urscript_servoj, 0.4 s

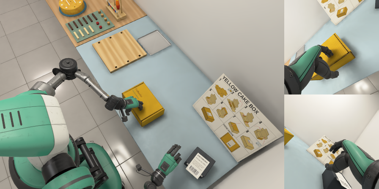R joints -11 45 5 118 -30 -1 70, 542 -289 891, 81 17 -56, 53 21 82, 47, tips 15 16 124, 23 78 126, 6 78 125, -10 40 66, -22 40 59. L joints 83 38 -85 117 38 -80 77, 498 39 858, 3 0 -100, -100 8 -3, 62, tips 15 -8 124, 24 -85 125, 7 -85 125, -9 -40 66, -21 -39 60. Torso joints 208. Base. Camera 263 -405 1965, 27 40 -88, 83 -56 -1
servoj([-0.1992, 0.7890, 0.0916, 2.0656, -0.5303, -0.0215, 1.2143]) # right
rq_move(130) # right
set_thumb([0.015, 0.016, 0.124]) # right
set_index([0.023, 0.078, 0.126]) # right
set_middle([0.006, 0.078, 0.125]) # right
set_ring([-0.010, 0.040, 0.066]) # right
set_little([-0.022, 0.040, 0.059]) # right
servoj([1.4423, 0.6692, -1.4882, 2.0500, 0.6626, -1.4040, 1.3365]) # left
rq_move(91) # left
set_thumb([0.015, -0.008, 0.124]) # left
set_index([0.024, -0.085, 0.125]) # left
set_middle([0.007, -0.085, 0.125]) # left
set_ring([-0.009, -0.040, 0.066]) # left
set_little([-0.021, -0.039, 0.060]) # left
set_torso([0.208])
set_base([0.000, 0.000, 0.0000])

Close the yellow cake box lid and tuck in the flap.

servoj([-0.2179, 0.5275, 0.3541, 1.7747, -0.4903, 0.4933, 1.1128]) # right
set_little([-0.021, 0.040, 0.059]) # right
servoj([1.4338, 0.6612, -1.4915, 2.0196, 0.6617, -1.3865, 1.3226]) # left
rq_move(90) # left
set_thumb([0.016, -0.008, 0.124]) # left
set_middle([0.006, -0.085, 0.126]) # left
set_little([-0.022, -0.039, 0.059]) # left
set_base([0.000, 0.000, -0.0002])
